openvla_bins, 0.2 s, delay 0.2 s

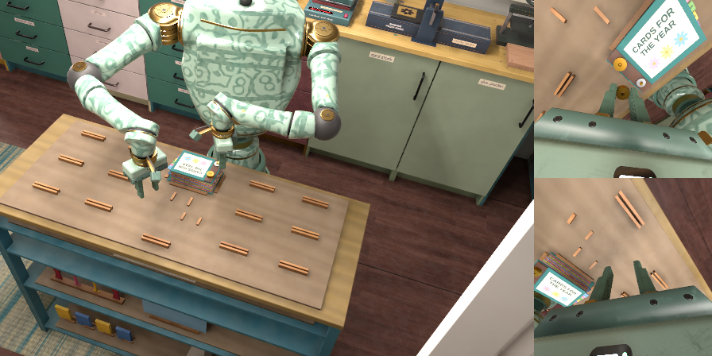R -337 33 1358, -11 69 72, -73 43 -53, 37. L -143 -51 1499, -9 69 72, -21 -72 66, 23. Base. Camera 1166, 10 -69 -72

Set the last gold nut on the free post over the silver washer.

128 128 128 128 128 128 86 122 126 134 128 127 126 38 128 128 128
